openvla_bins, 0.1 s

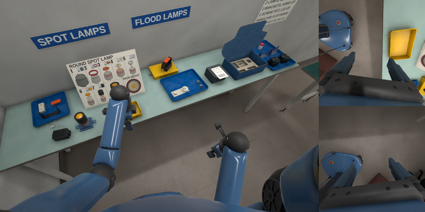R 282 207 752, 7 37 93, 88 -46 12, 94. L -155 73 829, 3 55 84, -14 -83 54, 94. Base. Camera 887, 0 -57 -82

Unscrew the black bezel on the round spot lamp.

128 128 128 128 128 128 255 128 129 128 127 135 142 255 128 128 128
